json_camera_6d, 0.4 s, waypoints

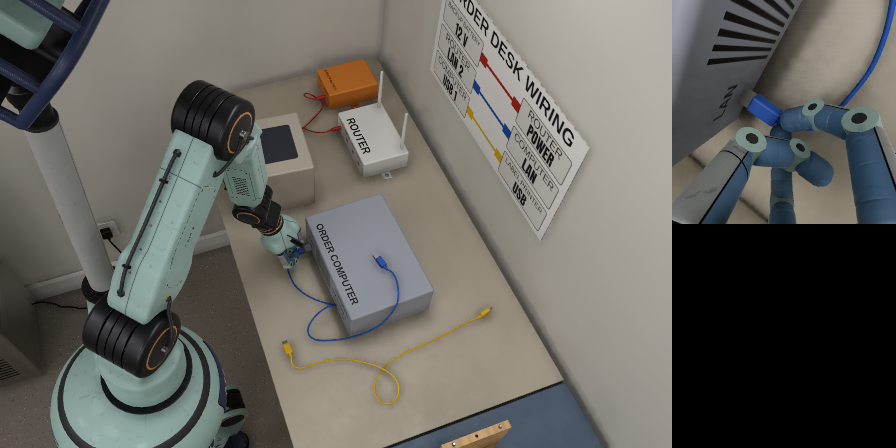R -97 70 1499, 31 46 84, -87 49 5, 13, tips 0 28 102, 8 1 134, -8 1 135. Base. Camera 1308, 1 -56 -83
{"arm": {"position": [-0.097, 0.070, 1.499], "rotation": [0.387, 0.742, -0.547, -0.870, 0.491, 0.051], "gripper": 0.013, "thumb": [0.000, 0.028, 0.102], "index": [0.008, 0.001, 0.134], "middle": [-0.008, 0.001, 0.135]}, "base": [0.000, 0.000, 0.000]}

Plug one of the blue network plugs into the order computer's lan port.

{"arm": {"position": [-0.090, 0.067, 1.498], "rotation": [0.416, 0.731, -0.540, -0.869, 0.496, 0.002], "gripper": 0.000, "thumb": [0.000, 0.028, 0.102], "index": [-0.003, -0.001, 0.128], "middle": [0.002, -0.001, 0.128]}, "base": [0.000, 0.000, 0.000]}
